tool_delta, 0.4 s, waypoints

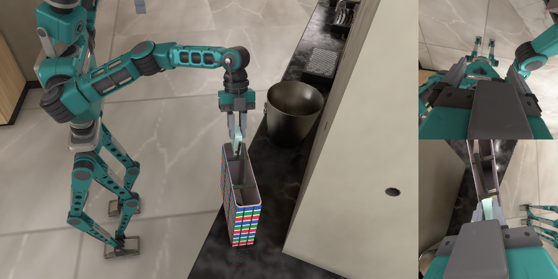R 82 648 637, 5 90 -43, -99 0 -13, 21. L -212 426 993, 0 100 0, 13 0 -99, 94. Camera 1830, 0 73 69, 100 0 0

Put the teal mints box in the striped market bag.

R474500555500500500497 L500500500
